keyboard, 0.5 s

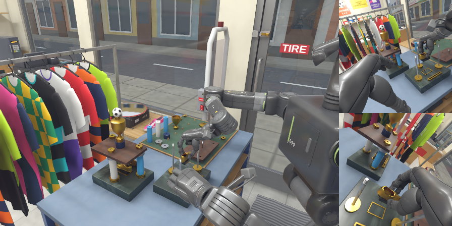R 70 535 792, -20 98 2, -82 -18 55, 17, tips 16 30 125, 24 61 126, 6 63 125, -10 43 56, -22 42 51. L 71 469 518, 8 82 56, 66 38 -65, 96, tips 15 12 123, 21 -106 124, 4 -106 125, -13 -107 122, -28 -104 102. Base. Camera 1606, 0 40 91, 100 0 0

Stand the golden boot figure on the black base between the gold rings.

R> f63 x14
